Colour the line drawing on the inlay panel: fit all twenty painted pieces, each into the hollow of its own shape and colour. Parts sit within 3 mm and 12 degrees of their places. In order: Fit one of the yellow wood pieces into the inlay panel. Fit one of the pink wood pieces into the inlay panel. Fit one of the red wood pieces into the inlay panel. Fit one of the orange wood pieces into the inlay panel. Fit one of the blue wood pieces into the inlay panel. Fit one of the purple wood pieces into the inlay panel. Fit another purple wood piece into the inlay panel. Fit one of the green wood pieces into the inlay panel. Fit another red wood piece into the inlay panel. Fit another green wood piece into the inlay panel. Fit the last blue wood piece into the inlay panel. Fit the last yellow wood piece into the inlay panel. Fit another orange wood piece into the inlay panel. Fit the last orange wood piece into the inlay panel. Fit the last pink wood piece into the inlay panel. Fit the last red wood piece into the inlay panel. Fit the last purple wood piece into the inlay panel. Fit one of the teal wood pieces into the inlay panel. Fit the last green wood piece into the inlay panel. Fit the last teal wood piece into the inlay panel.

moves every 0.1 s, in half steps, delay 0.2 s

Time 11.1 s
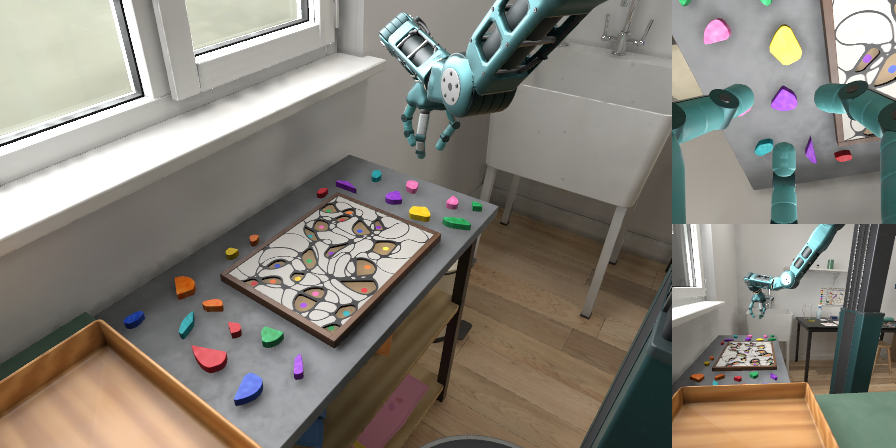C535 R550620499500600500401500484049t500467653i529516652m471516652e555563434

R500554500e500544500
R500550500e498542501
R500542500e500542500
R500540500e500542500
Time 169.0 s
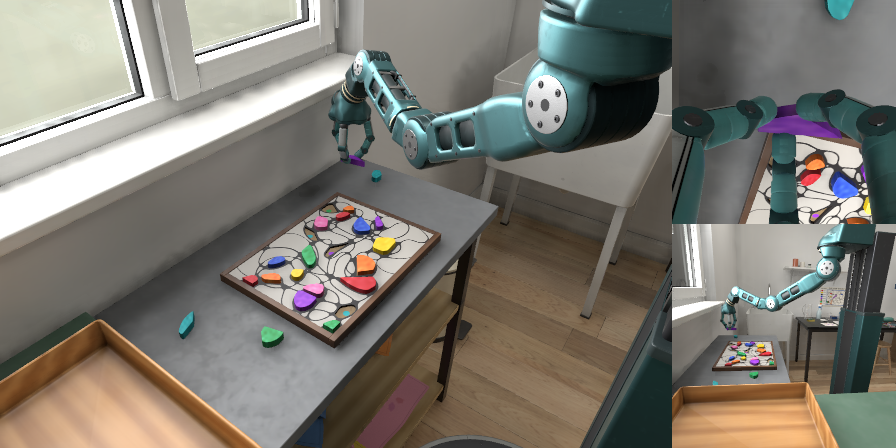C535 R511639528500600500563500423018t500485652i516509652m484509653e545594454

R500456500m505496498e500456500
R500456500m505496498e500456500
R500460500m505496497e500458500
R500460500m505496497e500460500
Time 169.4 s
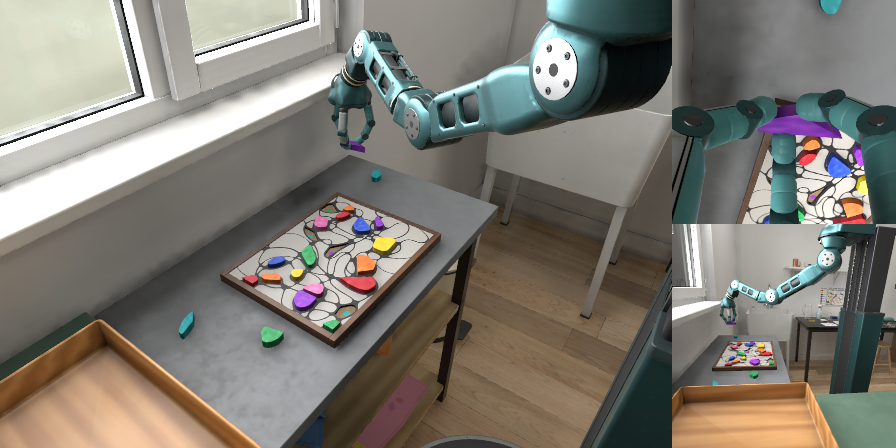C535 R511630528500600500563500423019t500485652i516509652m484509653e545585454

R500466500m505496497e502462499
R500478500m505496498e502470499
Rm505496498e502486499
Rm505496498
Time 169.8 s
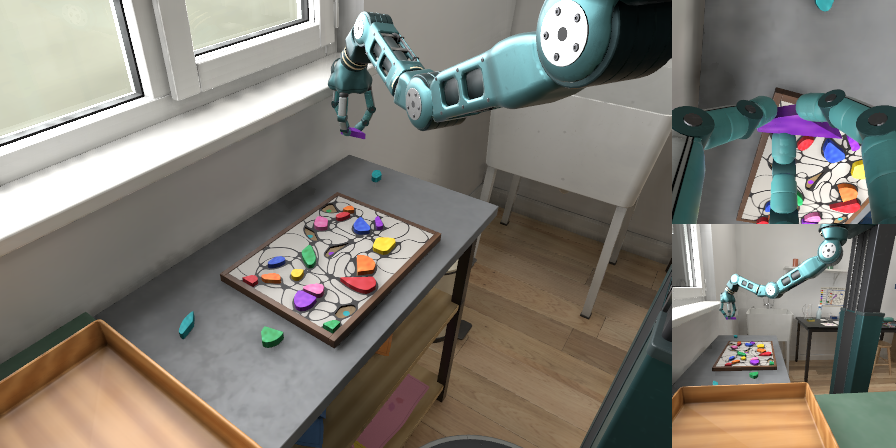C535 R511621528500600500563500423018t500485652i516509652m484509652e545576454

Rm505496497
Rm505496497
Rm505496497
R498502488500494500500m505496498
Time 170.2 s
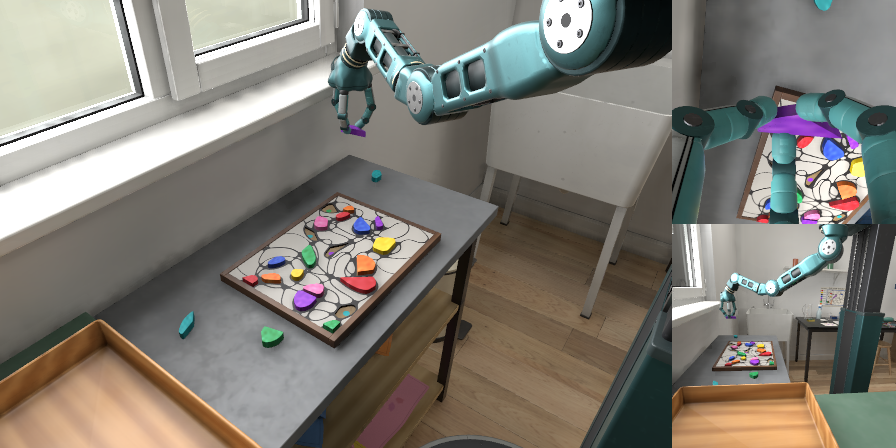C535 R511621528500600500563500423019t500485652i516509652m484509653e545574453

R494508464500480500500m505496498
R488516436500464500500m505496498
R485522413500452500500m505495497
R483526398498444501500m505495497
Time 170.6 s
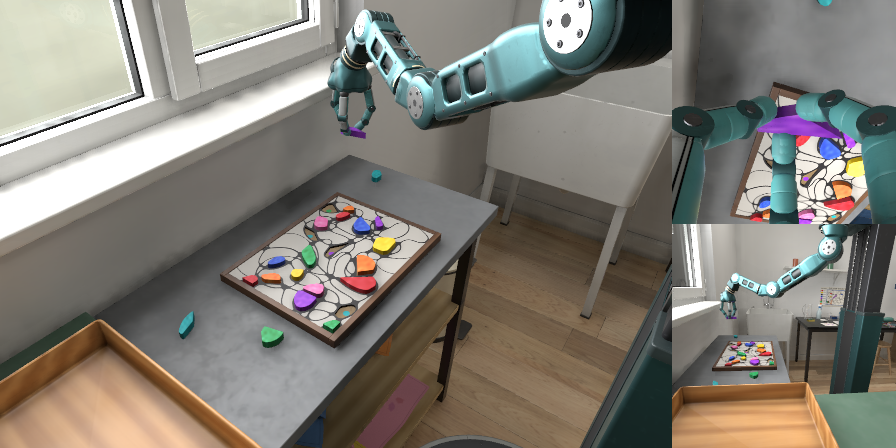C535 R510621525500600500568500427019t500485652i516509652m484509652e545577451

R481530392498440501500m505495497
R481534392498438501500i496497499m505495498
R481538392499438498500m505495498
R481542395499438498500i496497498m505495498
